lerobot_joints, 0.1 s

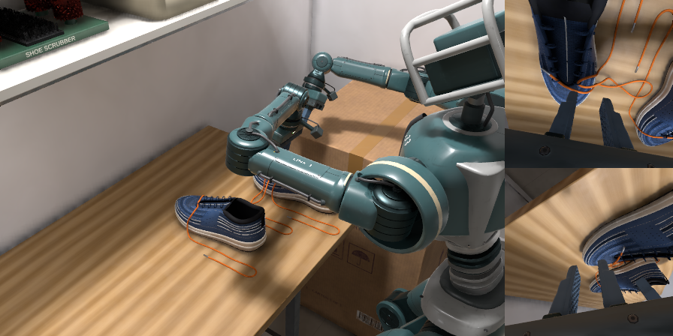R joints 77 31 -68 63 106 -82 -54, 585 -127 142, -3 60 -80, -99 11 11, 24. L joints 97 18 -96 90 84 -86 80, 505 39 140, 20 6 -98, -14 99 3, 30. Torso joints 371. Base. Camera -278 889 919, 59 -56 -57, -70 -71 -3
{"right_j1.pos": 77.1, "right_j2.pos": 31.4, "right_j3.pos": -68.2, "right_j4.pos": 62.8, "right_j5.pos": 106.3, "right_j6.pos": -81.7, "right_j7.pos": -53.6, "right_grip.pos": 22, "left_j1.pos": 96.8, "left_j2.pos": 18.0, "left_j3.pos": -95.6, "left_j4.pos": 90.1, "left_j5.pos": 84.3, "left_j6.pos": -85.9, "left_j7.pos": 80.1, "left_grip.pos": 27, "t1.pos": 371.3, "forward.pos": 0.0, "left.pos": 0.0, "turn_left.pos": 0.0}

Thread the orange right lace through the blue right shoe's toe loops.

{"right_j1.pos": 78.7, "right_j2.pos": 25.6, "right_j3.pos": -70.6, "right_j4.pos": 57.7, "right_j5.pos": 106.1, "right_j6.pos": -87.8, "right_j7.pos": -54.0, "right_grip.pos": 54, "left_j1.pos": 96.6, "left_j2.pos": 24.0, "left_j3.pos": -92.6, "left_j4.pos": 95.1, "left_j5.pos": 87.9, "left_j6.pos": -85.1, "left_j7.pos": 55.3, "left_grip.pos": 27, "t1.pos": 371.3, "forward.pos": 0.0, "left.pos": 0.0, "turn_left.pos": 0.0}
